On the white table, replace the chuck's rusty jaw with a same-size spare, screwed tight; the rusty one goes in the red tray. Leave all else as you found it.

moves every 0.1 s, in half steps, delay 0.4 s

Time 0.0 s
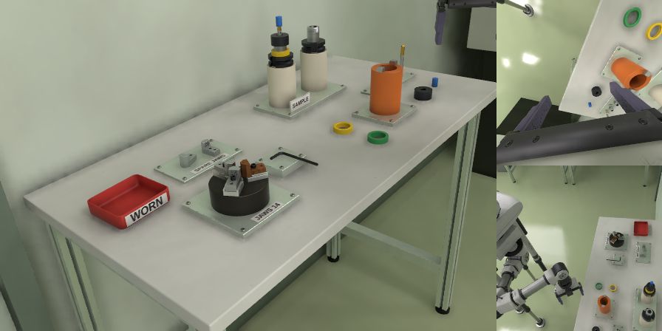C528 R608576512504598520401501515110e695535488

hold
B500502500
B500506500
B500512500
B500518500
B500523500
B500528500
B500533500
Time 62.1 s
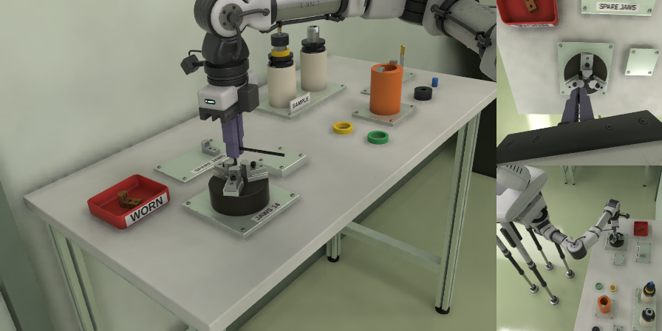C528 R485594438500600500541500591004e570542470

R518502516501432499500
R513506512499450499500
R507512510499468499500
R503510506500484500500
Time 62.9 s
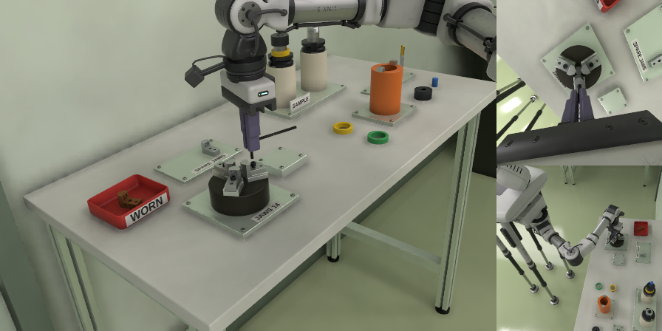C528 R492596445500600500454500589004e578548473

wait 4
R500508500
R500514500500502500500
R501512499500516500500
R501504501500532500500
R500502500500534500500
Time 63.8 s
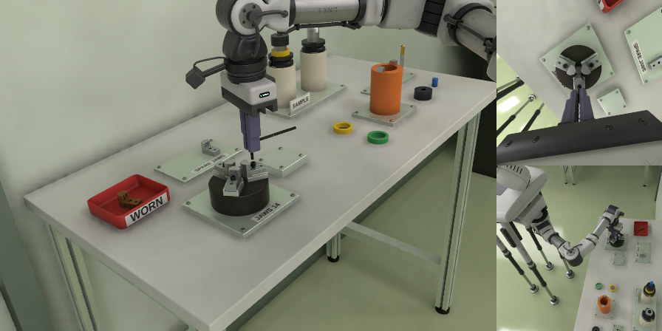C528 R492596445500600500453500588004e578549473

R500502500500522500500
R500502500500492500500
R500504500500464500500
R500504500500462500500
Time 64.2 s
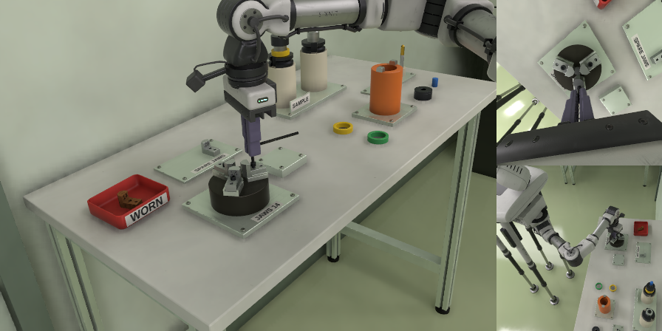C528 R492598445500600500464500593004e579549473

hold
R500500500500514500500
R501502499500544500500
R500502497500576500500
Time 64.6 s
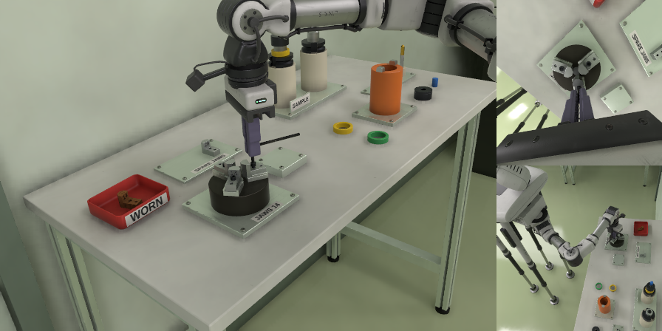C528 R492598445500600500461500592004e579549473

R500502497500600500500e500496500
R499502499497610500500
R500502500497612500500
R500502500499612501500
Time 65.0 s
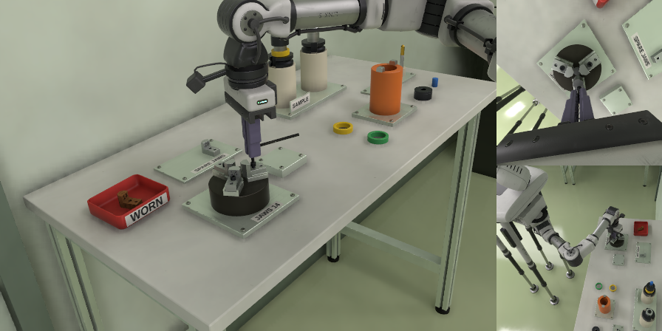C528 R492599445500600500467500594004e579549473

R500502500500612500500
R500502500500612500500
R500502500500612500500
R500502500500612500500
